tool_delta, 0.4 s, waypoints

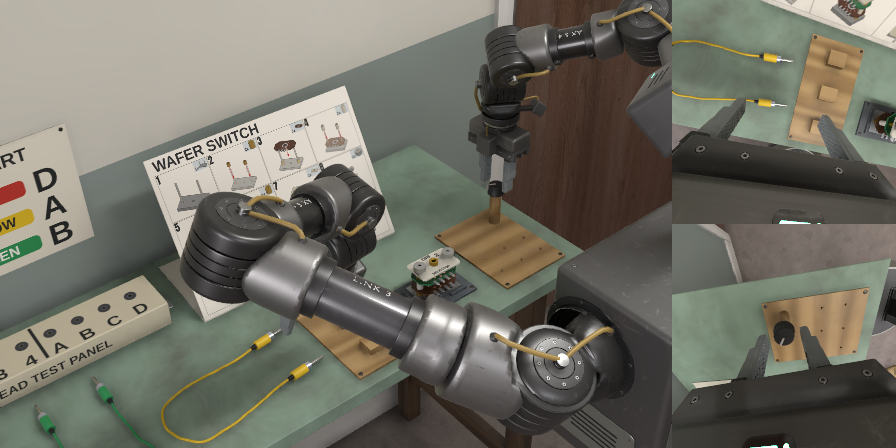R 250 1015 1472, 0 100 0, 65 0 -76, 43. L -88 990 1095, -25 91 32, 79 0 61, 100. Base. Camera 1120, -3 60 80, 100 6 0

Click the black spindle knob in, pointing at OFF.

R500500513 L500501500 B500500501
